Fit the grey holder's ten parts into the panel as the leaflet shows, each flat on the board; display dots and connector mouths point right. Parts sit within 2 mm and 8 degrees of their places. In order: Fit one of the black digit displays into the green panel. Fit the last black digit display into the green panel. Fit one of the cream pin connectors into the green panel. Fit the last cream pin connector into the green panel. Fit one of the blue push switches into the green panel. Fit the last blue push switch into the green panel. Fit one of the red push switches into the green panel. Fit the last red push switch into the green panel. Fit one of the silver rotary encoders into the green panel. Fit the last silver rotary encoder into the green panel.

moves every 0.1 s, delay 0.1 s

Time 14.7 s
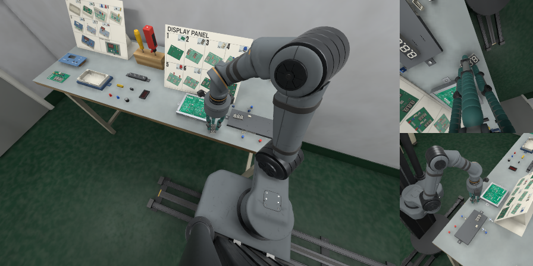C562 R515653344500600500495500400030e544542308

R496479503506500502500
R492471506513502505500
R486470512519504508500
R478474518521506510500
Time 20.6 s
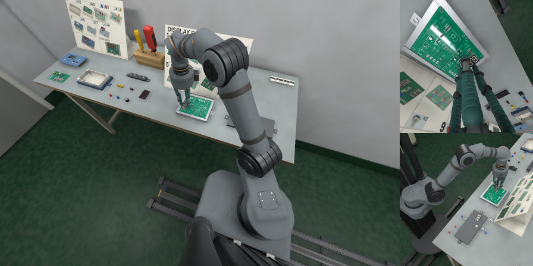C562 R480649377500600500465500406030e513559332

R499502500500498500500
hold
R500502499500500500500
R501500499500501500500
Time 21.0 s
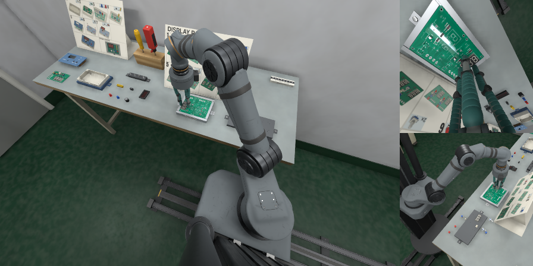C562 R480650377500600500466500406030e513559331

R501500500500502500500
hold
R501500501500499500500
R500500501
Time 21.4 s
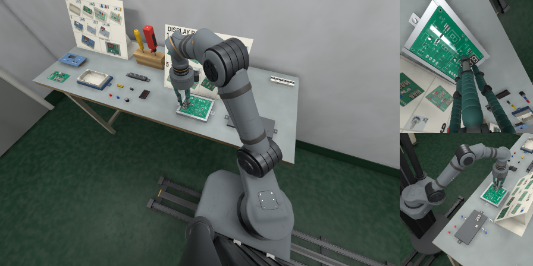C562 R480650377500600500465500406030e513559331

R499500501500499499500
R499500500
R499500499500501500500
R500500498
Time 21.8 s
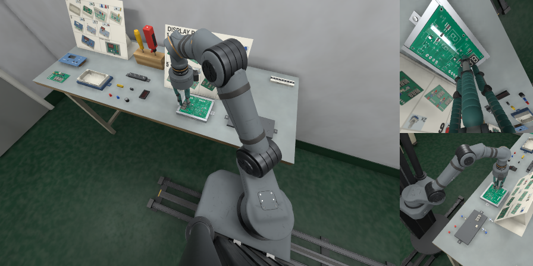C562 R480650377501600500465500406030e513559331

R501500498
R501500499500499500500
R502500500499498500500
R501500501499499500500
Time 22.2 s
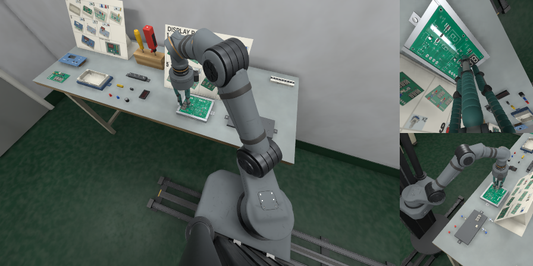C562 R480650377500600500466500406030e513559331

R501500502500501500500
R500500501
R500500499
hold
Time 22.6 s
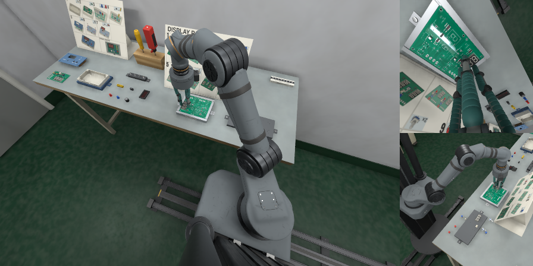C562 R480650377500600500465500406030e513559331

hold
R500501500
R500502500
R500502500
R500502500
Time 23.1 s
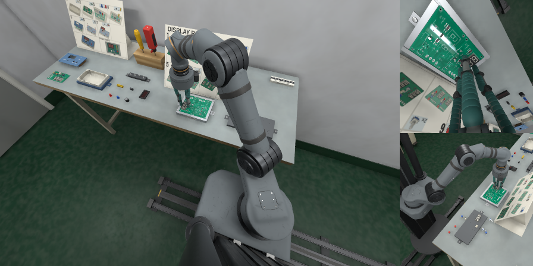C562 R480650377500600500465500406030e513559331

hold
R500502500500500500510
R500502500500500500505
hold
R500500500
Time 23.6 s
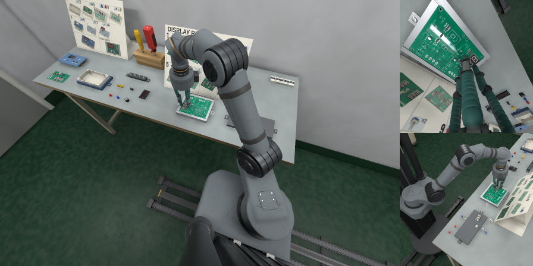C562 R480651377500600500465500406035e513559331

hold
hold
R500499500
R500497500
R500494500
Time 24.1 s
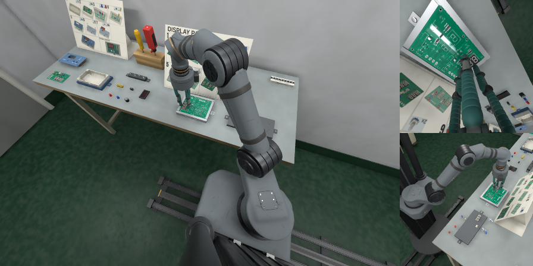C562 R480650377500600500465500406035e513559331

R500491500
R500490500
R502489499501500501500
R509484497507501503500
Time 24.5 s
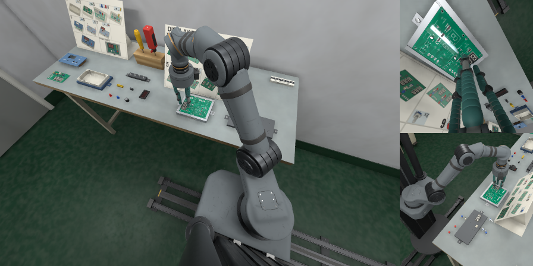C562 R480646377499600501465501406035e514557330

R517480494514503507510
R529479489519506510500
R539481486521508511500
R546486484515509508500
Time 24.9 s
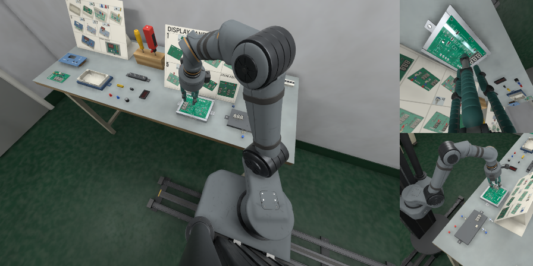C562 R492637373488595528457521412046e534542310

R552491482507510504500
R555495483501511501500
R557498484498512499500e534496477
R558502484495512498500
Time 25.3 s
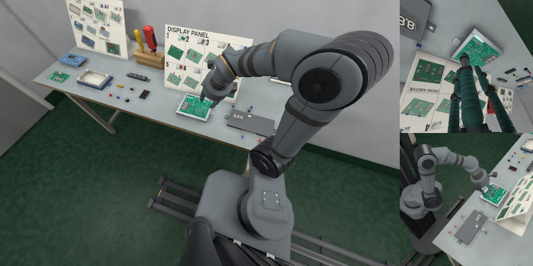C562 R515634365489592537442524422045e553538295

R558505484491512497500
R555509486482511495500
R550512488475510495500
R537515492477507497500
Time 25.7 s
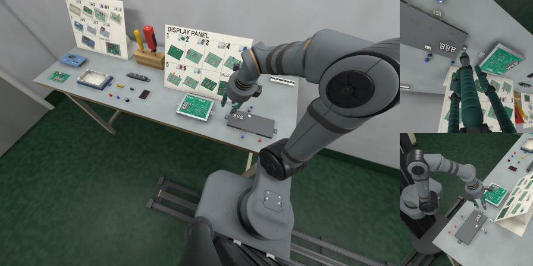C562 R539637359498599516431510429045e559538298

R524516495483504498500
R513513497491502498500
R505509498497500499500
R502505499
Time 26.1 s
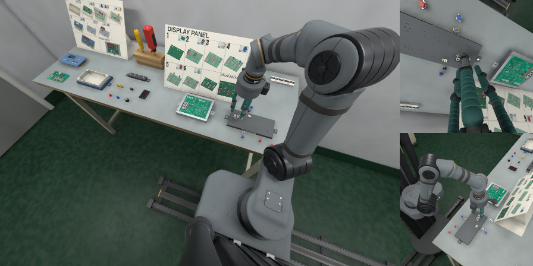C562 R546643357500600500428500430045e559541307

R500502500
hold
hold
R500500500
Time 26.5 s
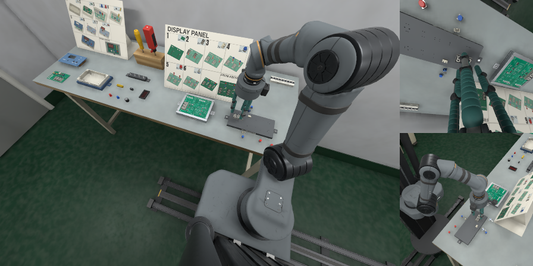C562 R546643357500600500428500430045e559541307

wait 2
R500503501
R500506502
R499512502
R499516502500501500500
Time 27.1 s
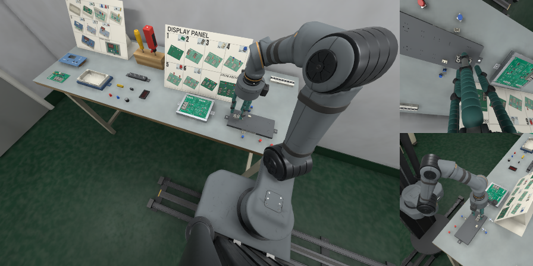C562 R546645358500600500428500430045e558541309

R499515502
R500510501
R500506500
hold
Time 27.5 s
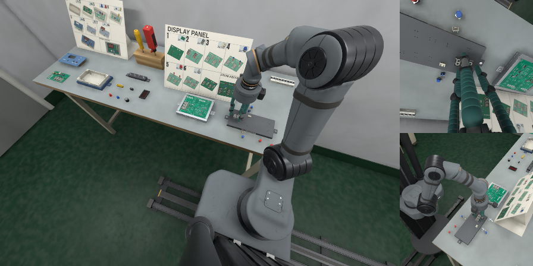C562 R546651358500600500428500431045e557542312

R500501500
hold
R500500500500500500460
R500500500500500500460
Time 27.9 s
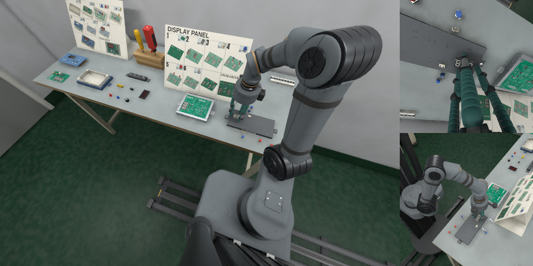C562 R546651358500600500428500431044e557543312

R500500500500500500460
R500500500500500500462
hold
hold
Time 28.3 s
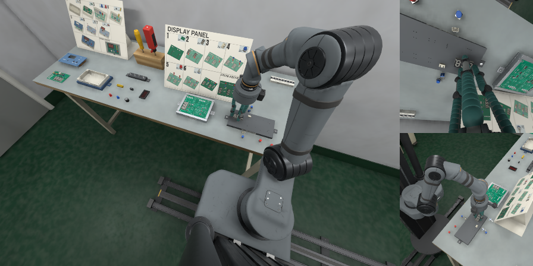C562 R546651358500600500428500431031e557543312

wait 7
R501498500
hold
R500496500
hold
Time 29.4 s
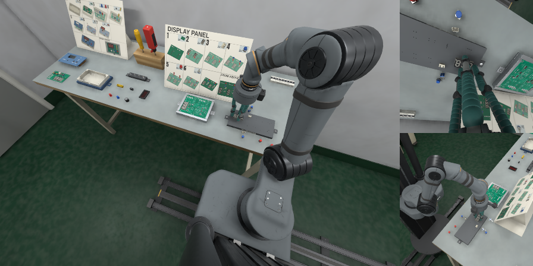C562 R546651358500600500428500431030e557542312

R500495500
hold
hold
hold
hold
hold
R501494500
hold
R501493500
hold
R500492500
hold
hold
hold
R501492500
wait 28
R501492500
hold
hold
hold
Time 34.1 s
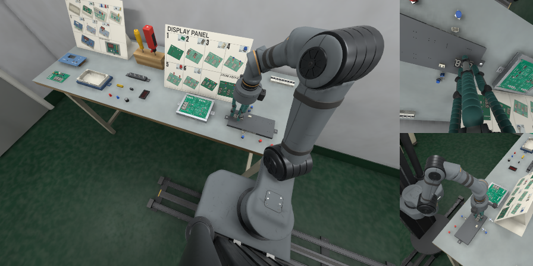C562 R546651358499600499428499431030e558542312

hold
hold
hold
hold
hold
hold
hold
hold
hold
hold
hold
hold
hold
hold
hold
hold
hold
hold
hold
hold
hold
hold
R501491500
hold
hold
hold
hold
hold
hold
hold
hold
hold
hold
hold
hold
hold
hold
hold
hold
hold
hold
hold
hold
hold
hold
hold
hold
hold
hold
hold
hold
hold
hold
hold
hold
hold
hold
hold
hold
hold
hold
hold
hold
hold
hold
hold
hold
hold
hold
hold
hold
hold
hold
hold
hold
hold
hold
hold
hold
hold
hold
hold
hold
hold
hold
hold
hold
hold
R501491500
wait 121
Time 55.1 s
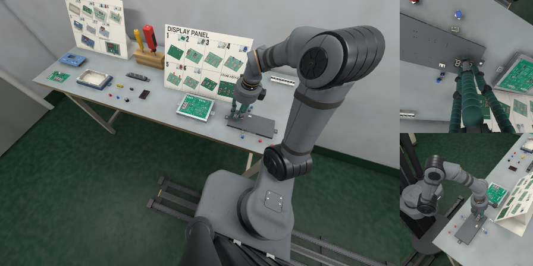C562 R546651358499600499428499431030e558542311

hold
hold
hold
hold
hold
hold
hold
hold
hold
hold
hold
hold
hold
hold
hold
hold
hold
hold
hold
hold
hold
hold
hold
hold
hold
hold
hold
hold
hold
hold
hold
hold
R501492500
hold
hold
hold
hold
hold
hold
hold
hold
hold
hold
hold
hold
hold
hold
hold
hold
hold
hold
hold
hold
hold
hold
hold
hold
hold
hold
hold
hold
R501493500
hold
R501494500
hold
hold
hold
hold
hold
hold
hold
hold
hold
hold
hold
hold
hold
hold
hold
hold
hold
hold
hold
hold
hold
hold
hold
hold
hold
hold
hold
hold
hold
R501495500
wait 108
R501495500
hold
hold
hold
hold
hold
hold
hold
hold
hold
hold
hold
hold
hold
hold
hold
hold
hold
hold
hold
hold
hold
hold
hold
hold
hold
hold
hold
hold
hold
hold
hold
hold
hold
hold
hold
hold
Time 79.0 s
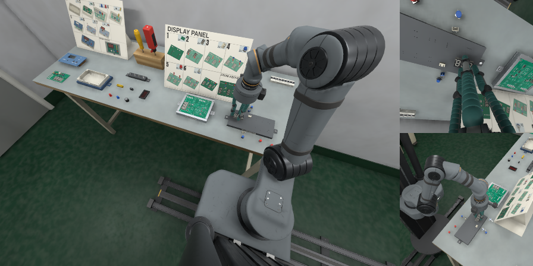C562 R546650358499600499428499431030e558542312

hold
hold
hold
hold
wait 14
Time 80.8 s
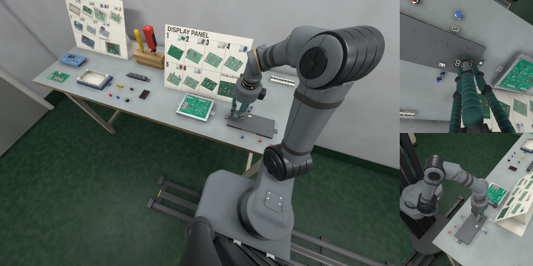C562 R546650358499600499428499431030e558542312

hold
hold
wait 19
R500495499
hold
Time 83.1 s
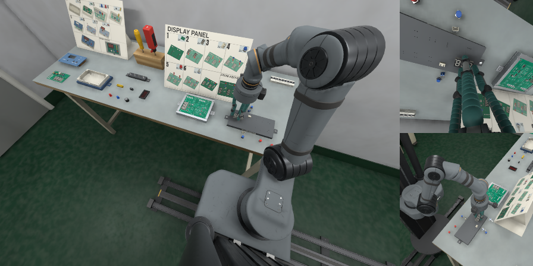C562 R546650358499600500428499431030e558542311

hold
hold
hold
hold
hold
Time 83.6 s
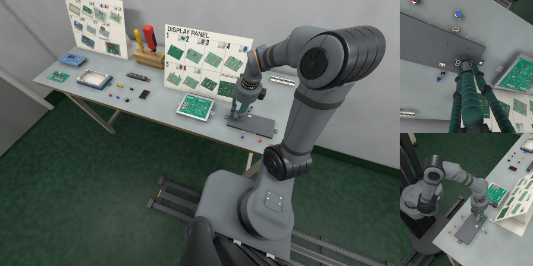C562 R546650358500600500428500431030e558542311

hold
hold
hold
hold
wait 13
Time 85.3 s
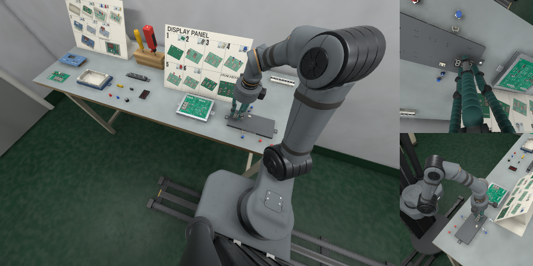C562 R546650358500600500428500431030e558542311

hold
hold
hold
hold
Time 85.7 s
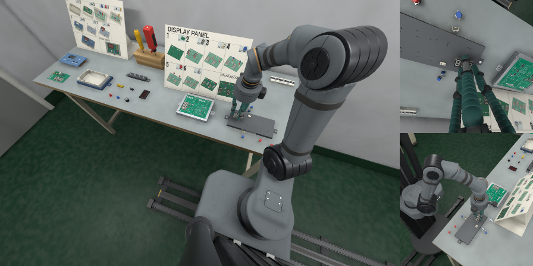C562 R546649358500600500428500431030e558542311

hold
hold
R500498500500500500505
R500496500
R500494500
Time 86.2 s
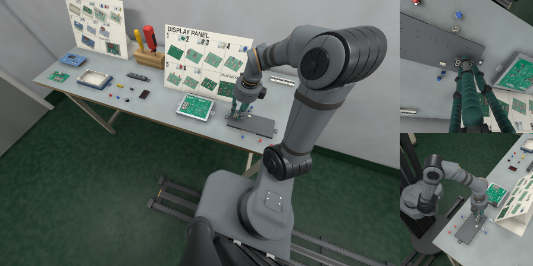C562 R546648358500600500428500431030e558542310

R499491500501499500500
R495486501506497500500
R490481500511493500500
R482479500518484499500
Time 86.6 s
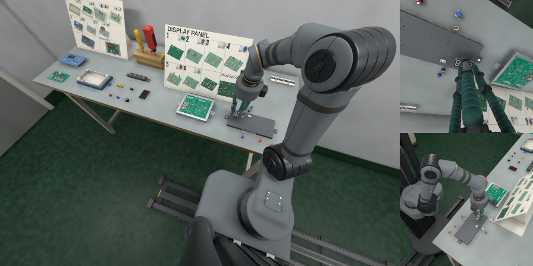C562 R544644358500600506430505429030e559539303

R474480501523475498500
R465484503519468496500
R458488504512463494500
R455494507506461492500
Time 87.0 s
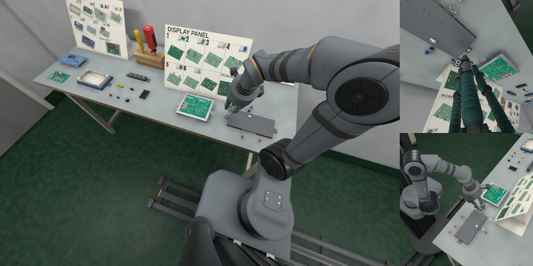C562 R531636360496594534465531412030e559537290

R454498507503460490500
R453502507500460489500
R454506508497462488500
R458512509490466487500
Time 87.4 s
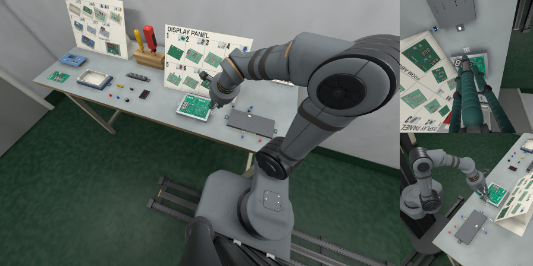C562 R511635363491594532526533409030e549539300

R463516508483470487500
R472518507484479490500
R482518505489488494500
R492515502495495497500
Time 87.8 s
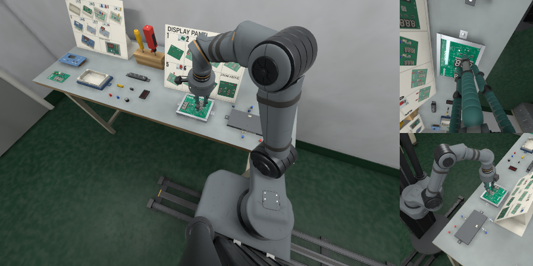C562 R497642365500600507562506422030e530548318

R497511501
R499506501
R500503500
hold
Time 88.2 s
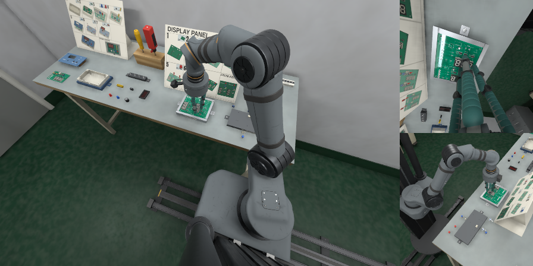C562 R495647366501600505564503424030e528549321

hold
hold
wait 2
R500502500
R500503500500499499500
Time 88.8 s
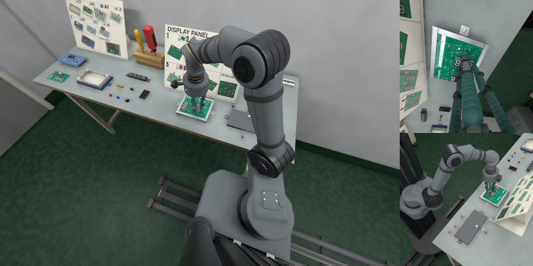C562 R495647366501600505564503424030e528549321

R500504500
R500504500500499500500
R500504499
R500503500
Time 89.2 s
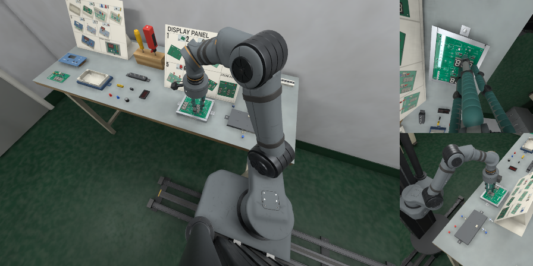C562 R495649366501600505566503425030e528550321

R500503500500500500500
hold
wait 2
R499502500
hold
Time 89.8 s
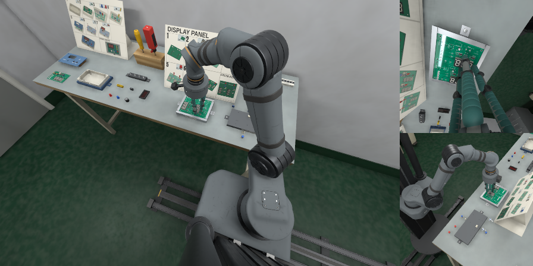C562 R495649366501600505566503425030e528550321

R499502499
R500502499
R501501501
hold
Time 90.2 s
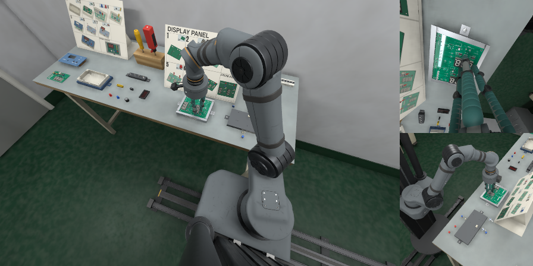C562 R495649366501600505566503425030e528550321

R500500501
hold
R499500500
R500500499
R501500499
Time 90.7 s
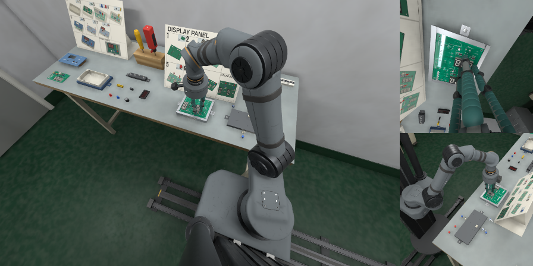C562 R495649366501600505566503424030e527550321

hold
R501500501
hold
R500500500
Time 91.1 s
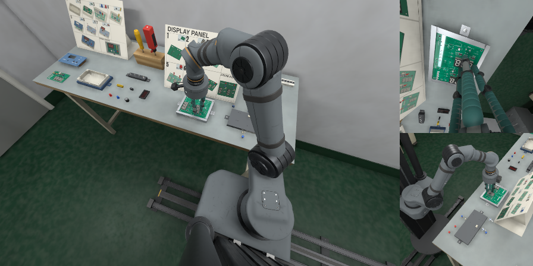C562 R495649366501600505566503425030e528550321

hold
hold
R500501500
R500502500
R500502500
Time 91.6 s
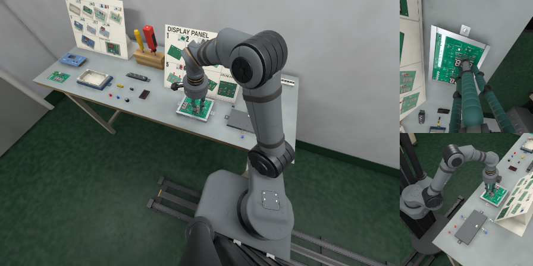C562 R495650366501600505566503425030e527550321

R500502500
hold
R500501500500500500510
R500501500500500500506
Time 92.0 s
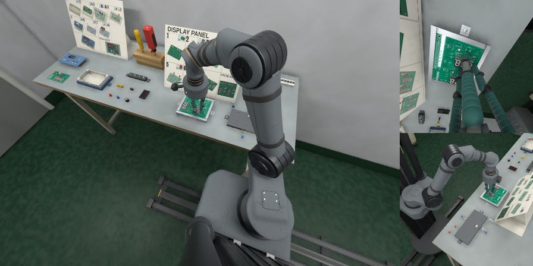C562 R495650366501600505566503425031e527550321

hold
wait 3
R500499500
R500497500
R500494500
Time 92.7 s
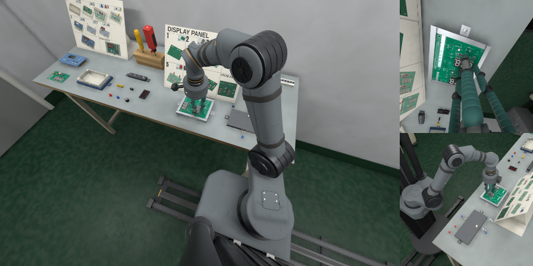C562 R495650366501600505566503425037e528550321

R500492500
R501490500
R503489500502500500500
R509485499509497503500
